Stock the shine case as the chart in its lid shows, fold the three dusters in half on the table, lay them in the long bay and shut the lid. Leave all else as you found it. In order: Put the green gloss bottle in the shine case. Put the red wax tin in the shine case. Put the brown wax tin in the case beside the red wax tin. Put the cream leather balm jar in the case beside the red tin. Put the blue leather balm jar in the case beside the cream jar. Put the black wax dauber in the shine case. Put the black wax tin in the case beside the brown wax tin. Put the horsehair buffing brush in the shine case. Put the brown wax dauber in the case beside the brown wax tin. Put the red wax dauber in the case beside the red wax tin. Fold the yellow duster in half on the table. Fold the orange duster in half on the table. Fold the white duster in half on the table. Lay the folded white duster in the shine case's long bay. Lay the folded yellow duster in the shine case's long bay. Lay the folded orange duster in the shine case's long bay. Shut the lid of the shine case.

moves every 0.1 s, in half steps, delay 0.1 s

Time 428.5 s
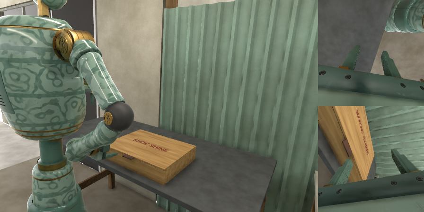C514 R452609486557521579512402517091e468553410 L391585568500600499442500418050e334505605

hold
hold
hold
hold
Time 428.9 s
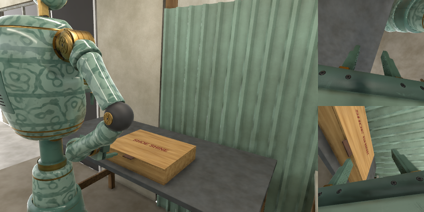C514 R452609486557521579512402517091e468553410 L391585568500600499442500418050e334505605

hold
hold
hold
hold
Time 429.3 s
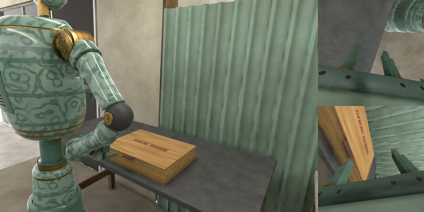C514 R452609486557521579512402517091e468553410 L391585568500600499442500418050e334505605

done
